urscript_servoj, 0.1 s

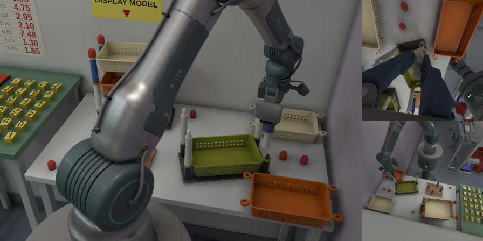R joints 16 37 99 0 44 -111, 577 -156 186, 0 0 -100, -100 -8 0, 19. Torso joints 253. Base. Camera -328 -318 849, 73 35 -59, 45 -89 1
servoj([0.2785, 0.6484, 1.7260, 0.0016, 0.7648, -1.9339])
rq_move(200)
set_torso([0.253])
set_base([0.000, 0.000, 0.0000])

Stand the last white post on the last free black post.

servoj([0.2836, 0.6543, 1.7273, 0.0023, 0.7579, -1.9391])
rq_move(226)
